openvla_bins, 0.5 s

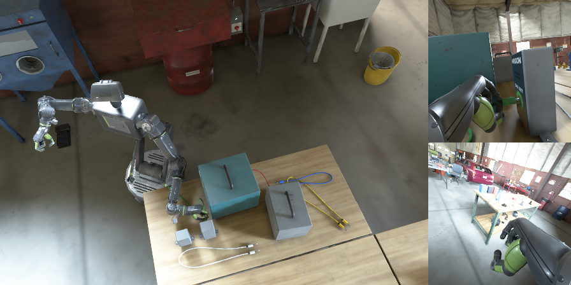R -1003 39 2020, 16 81 57, -64 52 -56, 16, tips 17 25 106, 17 68 107, 6 44 74, -10 40 66, -22 39 59. L -44 466 2035, 71 62 33, -70 61 35, 0, tips 15 -36 107, 19 -54 109, 7 -45 63, -11 -44 55, -22 -42 50. Base. Camera 2040, -6 -50 -86

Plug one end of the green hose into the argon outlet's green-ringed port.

128 128 128 128 128 128 42 128 128 128 128 128 128 128 128 128 128 128 128 128 128 128 130 137 123 127 128 128 0 128 128 128 128 128 128 128 128 128 128 128 128 128 128 128 128 128 128
